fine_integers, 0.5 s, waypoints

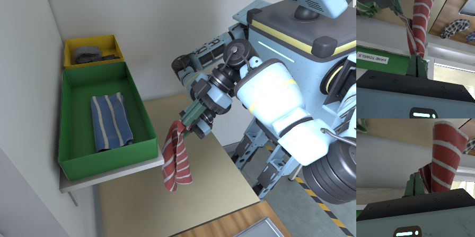R 489 41 1015, 87 15 -47, -31 91 -27, 2. L 483 123 1174, 66 0 -75, 0 100 0, 2. Base. Camera 669 521 1553, -29 -71 -65, -93 36 1
48896,4108,101531,-4968,20036,-854,193,48290,12346,117408,-45,24256,-4,220,0,0,0

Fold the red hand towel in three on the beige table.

49298,-1283,103817,-8760,20187,-2853,258,48828,12241,115132,-32,24011,-8,0,0,-16,1
